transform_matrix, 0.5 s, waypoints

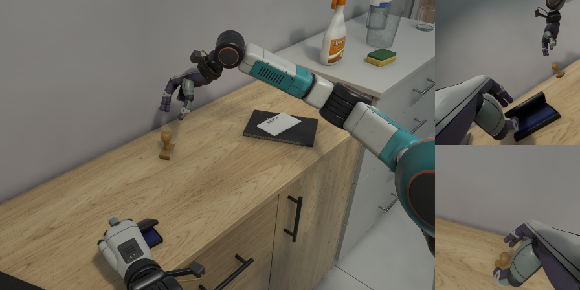R 668 -470 152, 27 44 -86, 78 -63 -8, 55, tips 15 12 122, 24 83 123, 6 82 123, -8 31 78, -18 32 70. L 677 -103 61, 43 -59 -68, -53 44 -72, 29, tips 15 -23 121, 23 -67 122, 6 -67 122, -9 -31 77, -18 -32 69. Camera 397 439 689, 14 -81 -57, -99 -17 0
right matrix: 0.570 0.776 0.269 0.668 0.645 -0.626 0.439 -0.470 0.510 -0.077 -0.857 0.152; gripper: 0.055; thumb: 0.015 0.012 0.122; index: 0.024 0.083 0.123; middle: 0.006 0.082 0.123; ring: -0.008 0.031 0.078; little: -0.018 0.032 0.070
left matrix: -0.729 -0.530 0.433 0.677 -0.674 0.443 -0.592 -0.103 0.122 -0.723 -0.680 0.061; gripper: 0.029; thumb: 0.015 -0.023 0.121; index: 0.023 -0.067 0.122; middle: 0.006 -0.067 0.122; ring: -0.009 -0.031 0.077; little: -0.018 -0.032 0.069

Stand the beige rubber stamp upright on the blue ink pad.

right matrix: 0.524 0.773 0.358 0.683 0.639 -0.634 0.435 -0.509 0.563 0.001 -0.826 0.113; index: 0.024 0.084 0.123; middle: 0.006 0.083 0.123; ring: -0.008 0.031 0.077; little: -0.017 0.032 0.070
left matrix: -0.702 -0.442 0.559 0.669 -0.711 0.381 -0.591 -0.104 0.049 -0.812 -0.582 0.064; gripper: 0.031; thumb: 0.015 -0.025 0.122; index: 0.024 -0.070 0.123; middle: 0.007 -0.070 0.123; ring: -0.008 -0.031 0.078; little: -0.018 -0.032 0.071
